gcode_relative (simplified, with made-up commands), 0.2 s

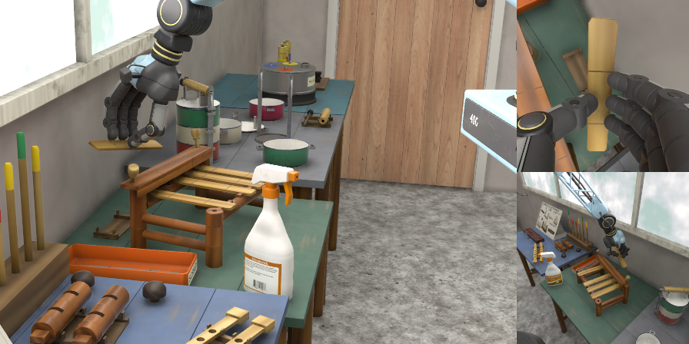R 768 -399 209, 41 -13 -90, 63 -68 38, 8, tips 0 -18 175, 30 14 178, 0 13 178, -30 13 178. Camera 699 1229 654, -12 -94 -31, -99 11 3

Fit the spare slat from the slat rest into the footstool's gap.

G91 G1 X-20.2 Y10.8 Z9.9 A2.9 B0.4 C-7.4 S0.0
